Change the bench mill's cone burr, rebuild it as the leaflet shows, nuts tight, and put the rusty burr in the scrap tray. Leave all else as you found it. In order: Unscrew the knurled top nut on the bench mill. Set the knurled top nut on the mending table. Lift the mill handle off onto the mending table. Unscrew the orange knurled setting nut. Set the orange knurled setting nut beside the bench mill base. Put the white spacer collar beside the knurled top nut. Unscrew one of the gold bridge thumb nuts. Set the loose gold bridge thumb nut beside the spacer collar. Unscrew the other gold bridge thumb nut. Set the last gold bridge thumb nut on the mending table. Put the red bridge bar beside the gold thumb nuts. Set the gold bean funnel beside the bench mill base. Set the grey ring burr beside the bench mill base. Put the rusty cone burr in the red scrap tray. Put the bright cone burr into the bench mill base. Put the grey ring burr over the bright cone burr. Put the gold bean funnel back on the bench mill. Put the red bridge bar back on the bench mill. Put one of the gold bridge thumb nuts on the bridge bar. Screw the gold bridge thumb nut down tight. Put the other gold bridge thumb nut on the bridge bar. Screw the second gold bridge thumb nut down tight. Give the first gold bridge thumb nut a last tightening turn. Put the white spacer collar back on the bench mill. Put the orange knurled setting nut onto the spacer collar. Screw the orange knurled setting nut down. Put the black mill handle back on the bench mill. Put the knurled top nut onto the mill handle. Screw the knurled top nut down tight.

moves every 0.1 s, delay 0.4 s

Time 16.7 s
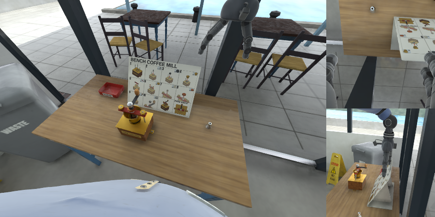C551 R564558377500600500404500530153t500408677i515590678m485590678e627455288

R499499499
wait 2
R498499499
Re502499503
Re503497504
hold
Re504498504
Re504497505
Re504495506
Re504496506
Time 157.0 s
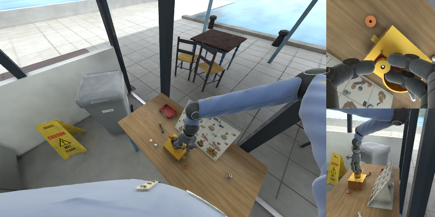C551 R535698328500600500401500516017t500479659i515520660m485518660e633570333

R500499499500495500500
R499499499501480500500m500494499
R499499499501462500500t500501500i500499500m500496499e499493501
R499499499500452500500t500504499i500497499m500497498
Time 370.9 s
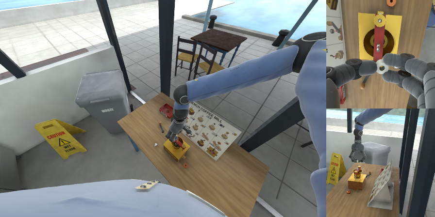C551 R522679339500600501428500430008t500483658i515513660m485514660e616546344

hold
hold
hold
R499500499
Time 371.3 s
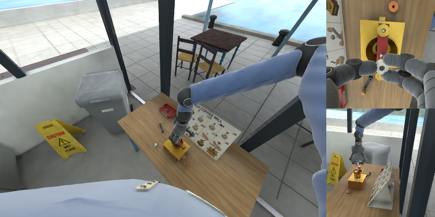C551 R525682338500600500428500430008t500483658i515513660m485514660e620549342

R499502499
R499503499
R499504499
R499504499t500503499i500495497
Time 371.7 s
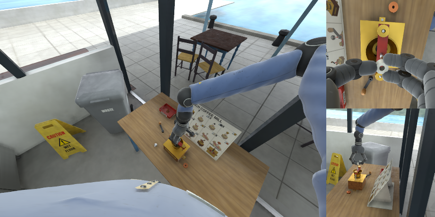C551 R525682338500600500428500430008t500483658i515513660m485514660e621549342

R498505499
R498505500
R499506499
R499505499
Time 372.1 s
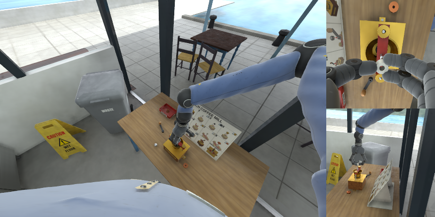C551 R526684338500600500428500430008t500483658i515513660m485514660e621550342

R499505499
R499505500
R499505500
R499505499
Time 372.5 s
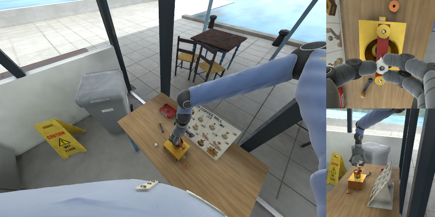C551 R525687338500600500428500430008t500483658i515513660m485514660e620552342

R499505499e502502500
R499505499
R499505499
R499505499
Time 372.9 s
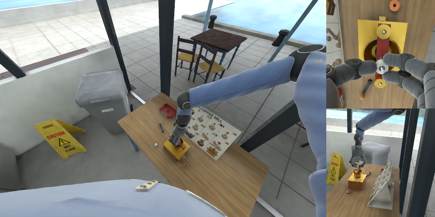C551 R525689338500600500429500430008t500483658i515513660m485514660e620554342

R500505499
R500505499
R500505499
R500506499
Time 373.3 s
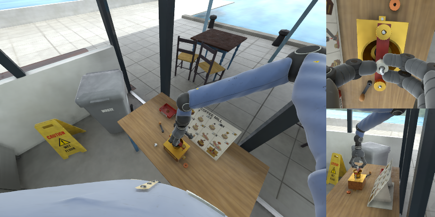C551 R525691338500600500428500430008t500483658i515513660m485514660e620555343

R500506500
R500506500m500494497
R500505500
hold
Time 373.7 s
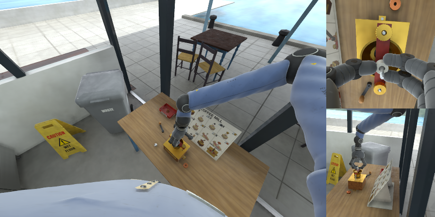C551 R525694338500600500428500430008t500483658i515513660m485514660e620557343

hold
hold
Rt500502500i500497499m500497498
R500498499t500501500i500499500m500499500
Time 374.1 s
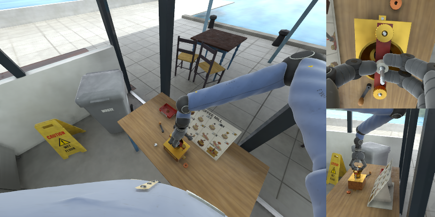C551 R525696338500600500429500430008t500483658i515513660m485514660e619559343

Rt500498500i500502500m500501500
R500498499t500497500i500503500m500503500
R499497499t500496499i500504499m500504499
R499496499t500492500i500509500m500509500
R499493500t500489500i500513500m500515499
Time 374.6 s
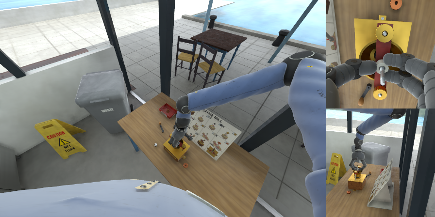C551 R525696338500600500429500430009t500483658i515513660m485514660e619559343

R499488500t500491501i500511500m500511500
R498478500m500505500
R499469498i500503500e504475498
R503463490
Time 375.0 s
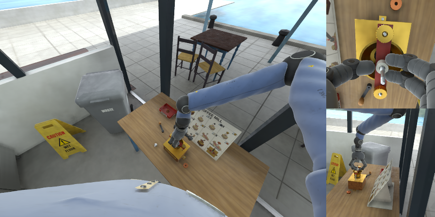C551 R525696338500600500429500430019t500478658i515518660m485519660e619559342

R508464481
R515484466
R522507456
R523529454e521528488
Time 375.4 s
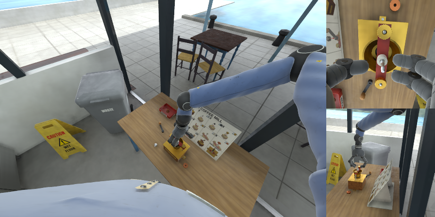C551 R525688338500600500428500430038t500469659i515529660m485530660e620553342

R520540459e518537489
R515549467e515546489
R511552474e514550487
R507554481e511549486
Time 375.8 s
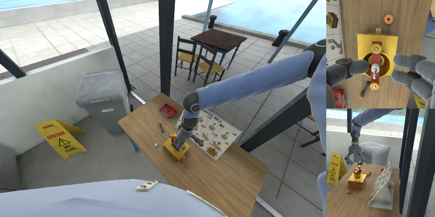C551 R532681326500600500428500430039t500468659i515529660m485529660e627549338

R504551487e508546486
R503543492e510542484
R501535495e516546477
R501524498e515534479
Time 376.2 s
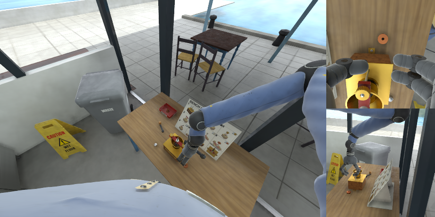C551 R539700312500600500429500430039t500468659i515529660m485529660e632566334

R500516499e508520487
R499507500
hold
hold
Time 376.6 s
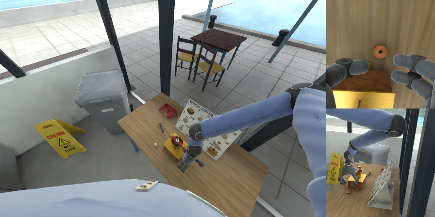C551 R541719308500600499429500430039t500468659i515529660m485529660e635585328

hold
hold
hold
R498499499
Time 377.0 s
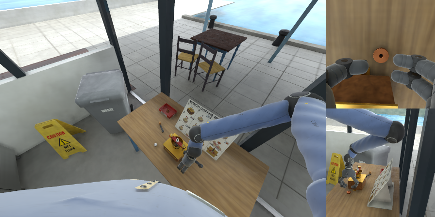C551 R541724308500600500429500430039t500468659i515529660m485529660e636591326

hold
hold
hold
R499510500
R499521500
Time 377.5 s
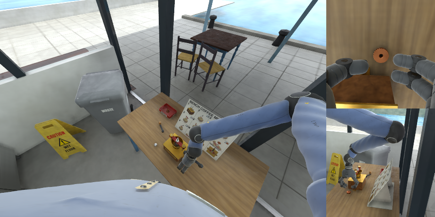C551 R541724308500600500429500430039t500468659i515529660m485529660e636591326

R499526499
R499524499
R499519499
R499512499e501506496
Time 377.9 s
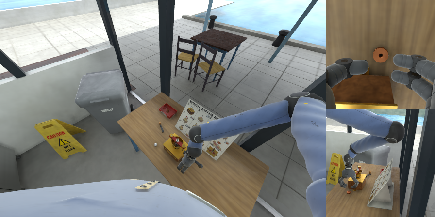C551 R541725308500600500429500430039t500468659i515529660m485529660e636592325

R499505499
hold
hold
Rt500505500i500496500m500496500
